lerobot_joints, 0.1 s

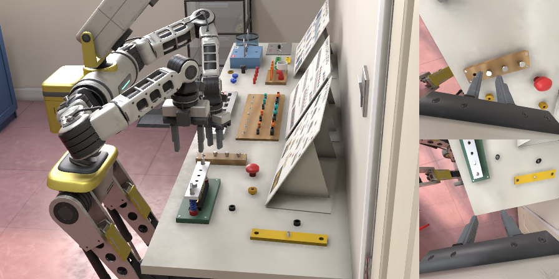R joints 119 65 -93 111 -70 107 -42, 369 -290 290, 0 0 -100, 100 2 0, 51. L joints 110 41 -127 125 -90 63 -39, 344 156 69, 1 0 -100, 88 -48 1, 30. Torso joints 385. Base. Camera 709 -1606 986, -19 87 -45, 98 19 -5
{"right_j1.pos": 118.8, "right_j2.pos": 65.1, "right_j3.pos": -92.6, "right_j4.pos": 111.4, "right_j5.pos": -69.7, "right_j6.pos": 107.3, "right_j7.pos": -42.3, "right_grip.pos": 46, "left_j1.pos": 110.4, "left_j2.pos": 40.6, "left_j3.pos": -126.5, "left_j4.pos": 124.9, "left_j5.pos": -90.3, "left_j6.pos": 62.6, "left_j7.pos": -39.2, "left_grip.pos": 27, "t1.pos": 385.1, "forward.pos": 0.0, "left.pos": 0.0, "turn_left.pos": 0.0}

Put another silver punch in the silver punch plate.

{"right_j1.pos": 118.9, "right_j2.pos": 65.0, "right_j3.pos": -92.5, "right_j4.pos": 111.3, "right_j5.pos": -69.6, "right_j6.pos": 107.4, "right_j7.pos": -42.2, "right_grip.pos": 46, "left_j1.pos": 105.9, "left_j2.pos": 40.7, "left_j3.pos": -125.6, "left_j4.pos": 124.0, "left_j5.pos": -94.3, "left_j6.pos": 62.5, "left_j7.pos": -38.1, "left_grip.pos": 27, "t1.pos": 384.1, "forward.pos": 0.2, "left.pos": 0.0, "turn_left.pos": 0.0}
